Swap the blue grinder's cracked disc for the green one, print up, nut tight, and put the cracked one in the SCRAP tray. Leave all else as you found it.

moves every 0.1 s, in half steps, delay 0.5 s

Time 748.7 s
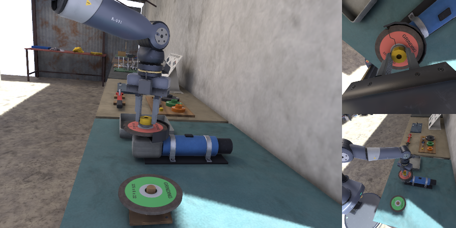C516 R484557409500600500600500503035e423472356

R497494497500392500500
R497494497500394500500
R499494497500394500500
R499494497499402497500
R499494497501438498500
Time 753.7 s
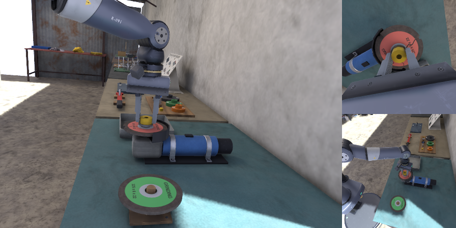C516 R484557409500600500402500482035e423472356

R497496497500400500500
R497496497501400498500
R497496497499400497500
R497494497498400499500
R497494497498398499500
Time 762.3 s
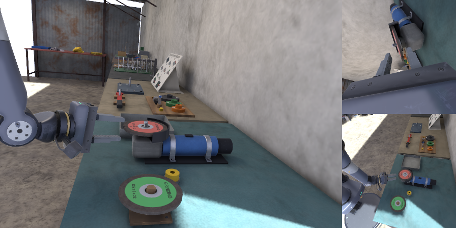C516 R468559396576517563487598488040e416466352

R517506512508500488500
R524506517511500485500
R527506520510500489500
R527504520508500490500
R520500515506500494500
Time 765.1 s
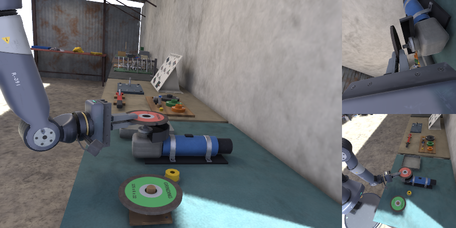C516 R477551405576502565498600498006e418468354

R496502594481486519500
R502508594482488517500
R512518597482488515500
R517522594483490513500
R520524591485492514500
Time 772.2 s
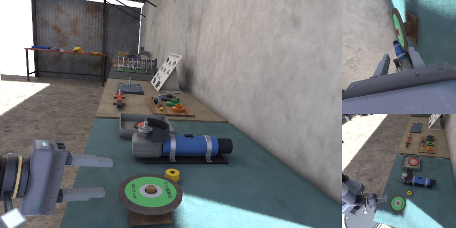C516 R473568344586520547483598489050e438473317

hold
R498500499
R500500500
R505500504
R513500506
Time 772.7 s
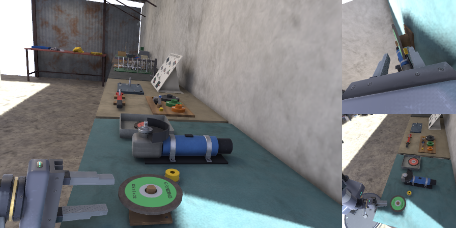C516 R475570341588518544484598492050e443478315

R522502510500502500500
R529504514
R532502517
R529500514
R522498510
R515498505
hold
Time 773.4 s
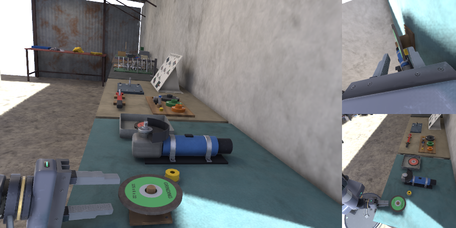C516 R479571343588518544484598492050e443478318

hold
R498498499500500500460
R498498499500500500460
R498500499500500500460
R498500499500500500463
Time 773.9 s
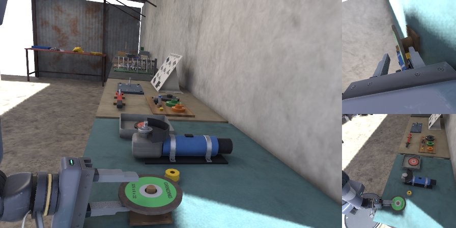C516 R486571346588518544484598492050e442477321

hold
hold
hold
hold
hold
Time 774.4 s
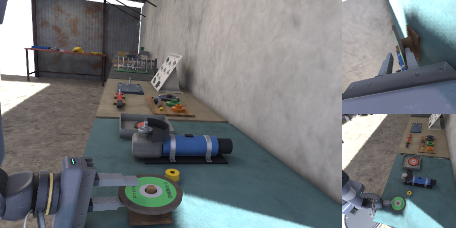C516 R485571346588518544484598492023e442477321

hold
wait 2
R500502500
hold
hold
R500498500
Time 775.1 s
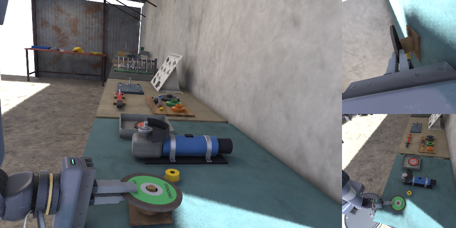C516 R485571346588517544484598492006e442477321

R498492499
R497478501
R499464504501498498500
R497454516501496496500
R494450532502496494500
R490450556503492492500
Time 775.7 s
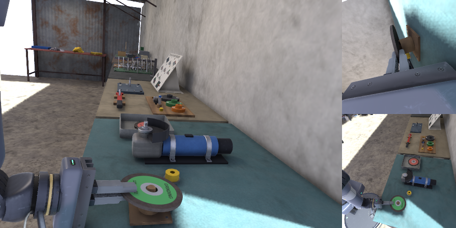C516 R485571347588518544484598492006e441476321

R488454578503488491500
R486460592504486489500
R485466600506486489500
R483476606506486489500
R481486606505486491500
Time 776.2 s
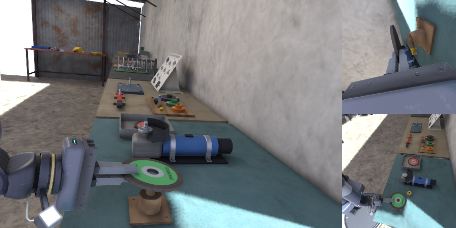C516 R485561352587516546486599492006e430466325

R481498606506488494500
R483506600506490496500
R486508584506492496500
R490508562506494496500
R492508537
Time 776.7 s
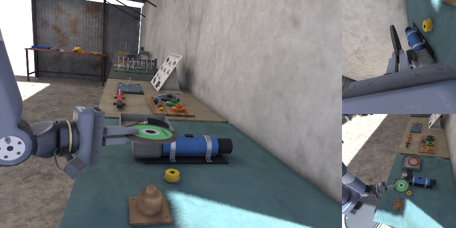C516 R481552379582506557496600495006e423465342

R495506520503498499500
hold
hold
hold
hold
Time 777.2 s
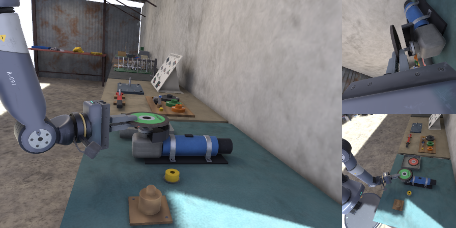C516 R477554402577500563500600499006e421471356

hold
R499496497
hold
R499496497
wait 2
R499502497
R499508496
R499518496
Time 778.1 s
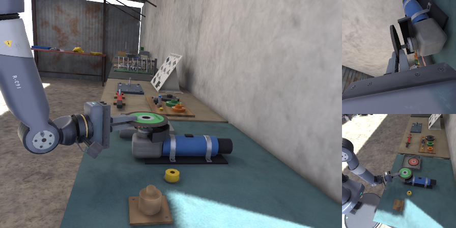C516 R477555404577500564500600500006e422472357

R499524497
R500522500
R499518497
R499510497
R499508497
hold
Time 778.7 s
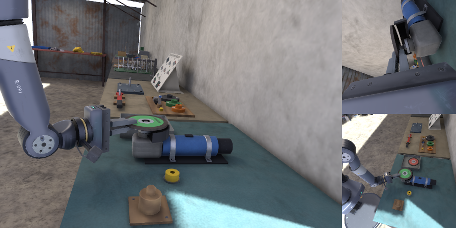C516 R477559403577500564500600500006e424475359

hold
R499498497500500500500
hold
hold
hold
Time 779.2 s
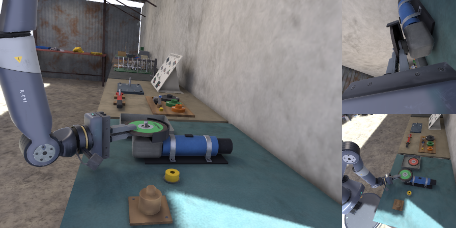C516 R477561404577499564501600501006e426478361

R499498497500500500517
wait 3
R497500497
R491502490
R484502484497500501500
R476498477
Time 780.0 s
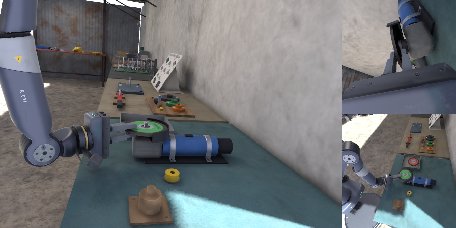C516 R477561404577499564501600500023e426478360

R475494473493500502500
R482490471486502504500
R494484473478502503531
R508480477469502504500
R519476481465502505500
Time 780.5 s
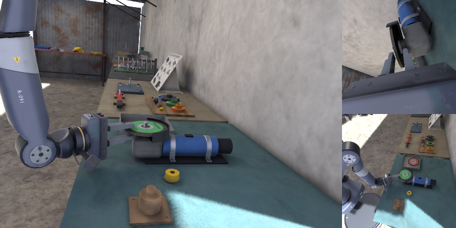C516 R475562401577500564500600499023e426477360

R523472480464502507500
R525472481464500507500
R525472481462498506500
R525472483461496508500
R525474483461496508500
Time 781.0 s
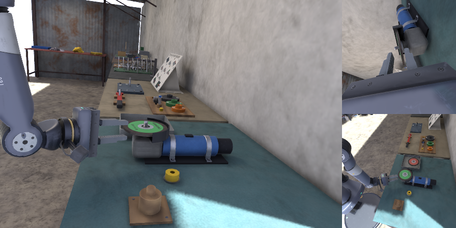C516 R473558395578515561497598479038e417464349

R523476482463494509500
R523480482465492511500
R523488482466492514500
R523502487467492516500
R525510487466492518500
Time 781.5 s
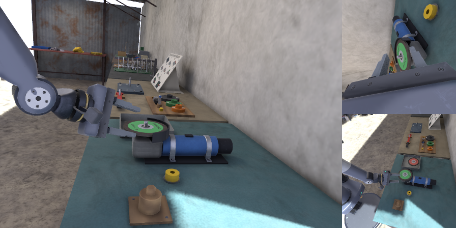C516 R480551390575540553493584447054e402453335

R525520487468490521500
R525526489470488521500
R522528491471486522500
R523526489471486522500
R523526489473486523500
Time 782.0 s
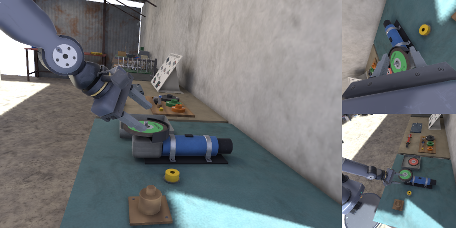C516 R487548387565564541489561422054e399451331

R522526491475486525500
R522524491475486525500
R520522490476484526500
R520524490478482526500
R520524490480482527500
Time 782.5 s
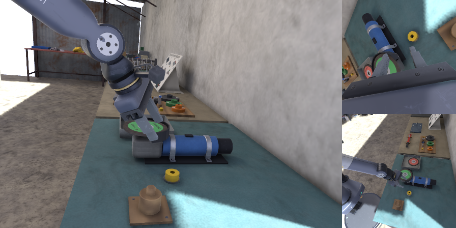C516 R494555384545585526490534406054e410456335

R520526490481484525500
R518526491483486524500
R515530492489488520500
R511528493493490515500
R504524495
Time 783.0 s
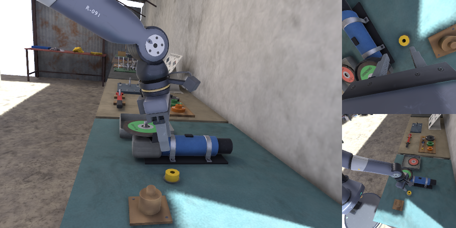C516 R500562382519597511500511401054e425466341

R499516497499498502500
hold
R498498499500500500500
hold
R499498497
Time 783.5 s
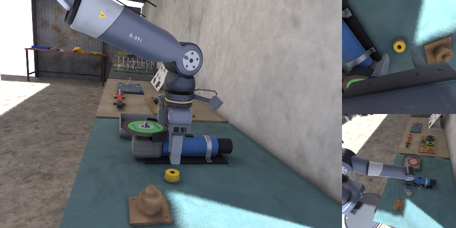C516 R505570381500600500511500401054e435477346

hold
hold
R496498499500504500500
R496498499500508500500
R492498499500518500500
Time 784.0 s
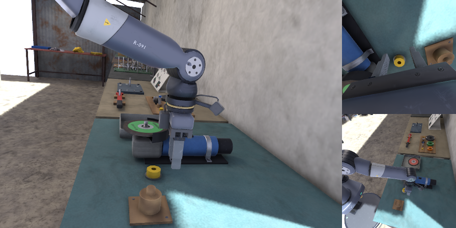C516 R504571381500600500511500401054e436478346

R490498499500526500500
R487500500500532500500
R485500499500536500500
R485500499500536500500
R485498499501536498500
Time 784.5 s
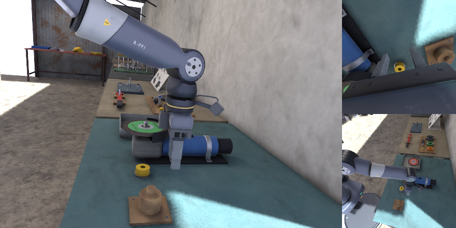C516 R504571381500600500507500400054e436478346

R485500499501536498500
R486498497502536501500
R486500497502536501500
R487500500500536500500
R485500499500536500500
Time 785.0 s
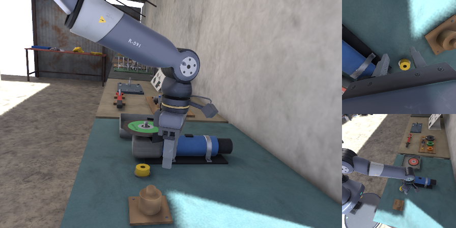C516 R501572381500600500475499403054e434476346

R485498499500536500500
R485498499500538500500
R485500499500536500500
R485500499502536501500
R487498500502536501500
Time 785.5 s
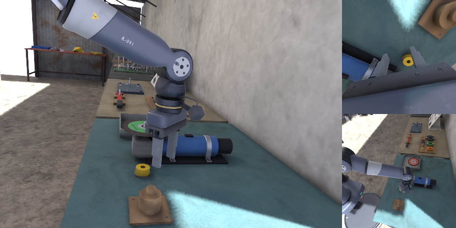C516 R498572381500600500443500418054e432474346

R488498498500534500500
R488500498500532500500
R490500499500526500500
R492498499500518500500
hold
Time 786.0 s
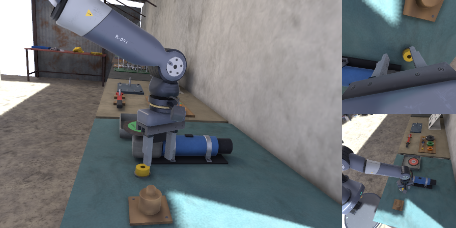C516 R494572381500600500418500443054e430472346

R497498497500502500500
hold
hold
R496500499500506500494
R493502502500512500500
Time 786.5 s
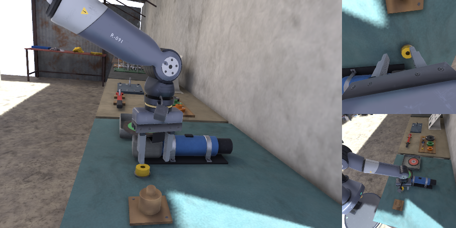C516 R492572382500600500407500464054e429471346

R489506502501520498500
R484508503501526498500
R482508504502530501500
R482510504502532501500
R484512503500532500500
R487514502500528500500
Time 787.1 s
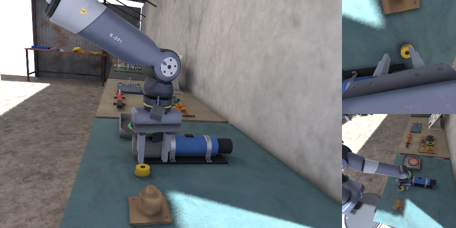C516 R491573382500600499405500470048e428471346

R489520501500518500500
R494524500500510500500
R496520499
R498512499
R498506499
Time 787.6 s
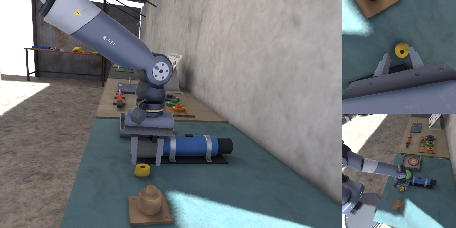C516 R487576383500600500400500499048e427471347

R499500497
hold
R499498497500500500460
R499498497500500500460
R498498499500500500460
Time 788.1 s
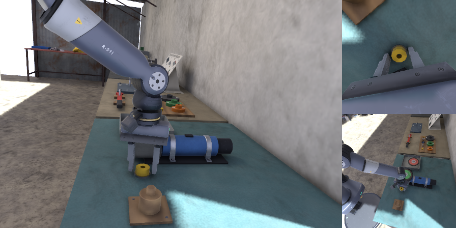C516 R486582384500600500400500506048e428472348

R498498499503500499464
hold
R499498497500500500500
hold
hold
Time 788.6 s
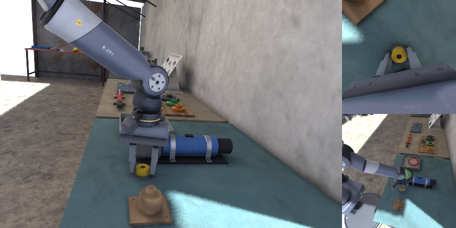C516 R486582384500600499400500506036e428472348

R499490497
R499480497
R499462497
R499448497500496500500
R499442497500488500500
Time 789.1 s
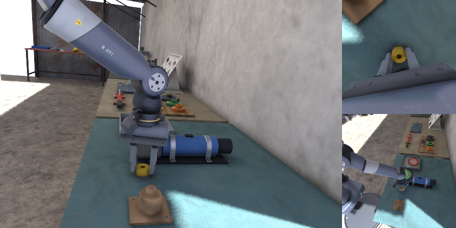C516 R486582384500600500400500506035e428472348

R498444499500482500500
R498456499500474500500
R499468497500468500500
R499474497500464500500
R499476497500462500500
